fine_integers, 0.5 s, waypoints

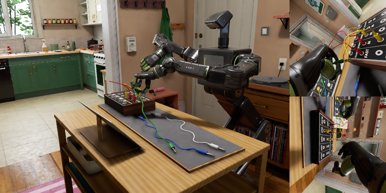R 451 -253 194, 47 -54 -70, 77 64 3, 13, tips 18 27 106, 17 67 108, 6 44 74, -10 40 67, -21 39 59. L 634 -2 145, 43 -11 -89, -61 70 -38, 2, tips 17 -34 107, 18 -57 108, 6 -45 63, -10 -43 56, -22 -42 51. Base. Camera 1173 1041 450, -47 -84 -27, -87 50 -3
45052,-25279,19371,10205,21490,-3974,1291,1756,2733,10641,1728,6683,10778,594,4364,7415,-980,3985,6652,-2141,3928,5912,63431,-214,14516,-10225,25432,-3806,236,1727,-3360,10655,1839,-5682,10822,630,-4509,6257,-991,-4301,5582,-2166,-4161,5077,0,0,0

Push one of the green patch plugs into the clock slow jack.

45048,-25285,19372,10206,21490,-3970,1294,1754,2727,10642,1741,6748,10783,586,4367,7409,-983,3986,6715,-2088,3948,5841,56011,-4795,14937,-3490,23634,-2239,0,1708,-3854,10359,1943,-4989,10441,631,-4464,6260,-1030,-4261,5580,-2112,-4135,5097,9,12,-2
